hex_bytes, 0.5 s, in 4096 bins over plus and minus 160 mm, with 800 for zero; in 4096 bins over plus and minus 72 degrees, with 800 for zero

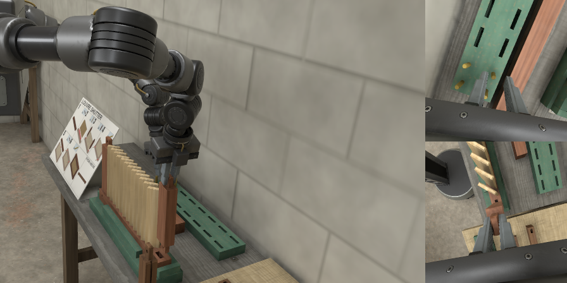R -64 472 954, -12 96 24, 87 -2 49, 12. L -121 682 1435, 17 97 -19, -74 -1 -68, 29. Base. Camera 790, 4 35 93, 100 -10 0

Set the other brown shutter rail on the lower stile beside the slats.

84B7E58D881F7F87C9FFF800800800800800800BD9800800800
